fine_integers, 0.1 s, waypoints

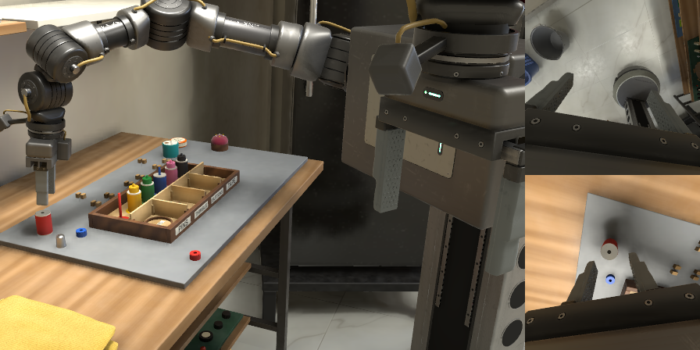R 661 -428 98, 10 -5 -99, -41 -91 0, 48. L 499 406 352, 0 0 -100, 0 -100 0, 110. Camera 833 691 549, -48 -80 -36, -86 51 2
66131,-42767,9836,30450,-6477,1632,4768,49950,40608,35170,-31414,-7,1,11000

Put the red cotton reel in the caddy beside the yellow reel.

67157,-42641,9131,30476,-6299,1840,4768,49937,40517,35210,-31418,-198,2,11000
